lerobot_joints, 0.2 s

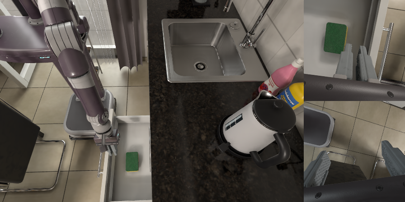R joints -6 12 -3 124 32 46 46, 383 -69 1102, 4 39 -92, 89 41 21, 94. L joints 21 40 60 58 137 2 21, 510 359 784, 39 12 -91, 1 -99 -13, 13. Torso joints 741. Camera 700 516 1552, -51 3 -86, 3 100 2
{"right_j1.pos": -5.6, "right_j2.pos": 12.5, "right_j3.pos": -2.9, "right_j4.pos": 124.1, "right_j5.pos": 32.4, "right_j6.pos": 46.4, "right_j7.pos": 46.1, "right_grip.pos": 100, "left_j1.pos": 21.4, "left_j2.pos": 39.7, "left_j3.pos": 60.1, "left_j4.pos": 57.6, "left_j5.pos": 137.0, "left_j6.pos": 2.3, "left_j7.pos": 20.8, "left_grip.pos": 13, "t1.pos": 740.5}

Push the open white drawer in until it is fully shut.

{"right_j1.pos": -5.6, "right_j2.pos": 12.5, "right_j3.pos": -2.9, "right_j4.pos": 124.2, "right_j5.pos": 32.5, "right_j6.pos": 46.4, "right_j7.pos": 46.0, "right_grip.pos": 100, "left_j1.pos": 12.7, "left_j2.pos": 31.5, "left_j3.pos": 79.9, "left_j4.pos": 38.8, "left_j5.pos": 135.1, "left_j6.pos": -11.5, "left_j7.pos": 24.7, "left_grip.pos": 7, "t1.pos": 740.5}
